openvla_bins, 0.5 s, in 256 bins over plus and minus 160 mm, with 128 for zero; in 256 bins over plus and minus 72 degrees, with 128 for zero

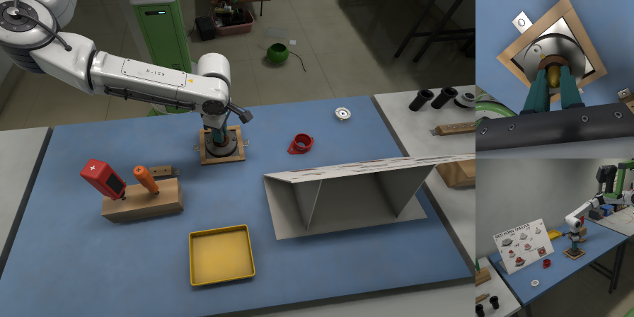R -54 -72 724, 0 52 85, -32 81 -49, 20. Base. Camera 638, -1 -52 -85

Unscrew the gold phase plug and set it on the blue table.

128 128 128 128 76 42 1 128 128 128
